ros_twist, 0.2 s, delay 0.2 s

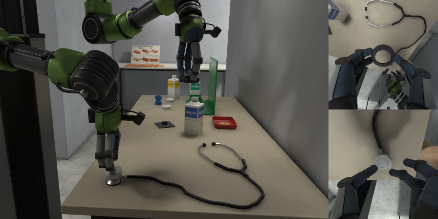R 397 -52 58, -2 7 -100, 47 -88 -7, 38, tips 0 -21 141, 12 49 136, -12 20 138. L 500 150 253, 0 0 -100, 71 -71 0, 46, tips 0 32 145, 12 -31 147, -12 -31 146. Base. Camera 812 -499 344, -50 83 -25, 86 52 1

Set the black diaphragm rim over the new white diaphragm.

right_twist: {linear: {x: -0.019, y: -0.043, z: 0.041}, angular: {x: 0.37, y: -0.57, z: 0.22}}
right_gripper: {position: 0.045}
right_thumb: {thumb_x: 0.000, thumb_y: -0.013, thumb_z: 0.007}
right_index: {index_x: 0.000, index_y: 0.012, index_z: 0.005}
right_middle: {middle_x: 0.000, middle_y: -0.006, middle_z: 0.001}
left_twist: {linear: {x: -0.054, y: -0.092, z: -0.070}, angular: {x: 0.00, y: 0.00, z: -0.31}}
left_gripper: {position: 0.031}
left_thumb: {thumb_x: 0.000, thumb_y: 0.000, thumb_z: 0.000}
left_index: {index_x: 0.000, index_y: 0.000, index_z: 0.000}
left_middle: {middle_x: 0.000, middle_y: 0.000, middle_z: 0.000}
cmd_vel: {linear: {x: 0.000, y: 0.000}, angular: {z: 0.00}}
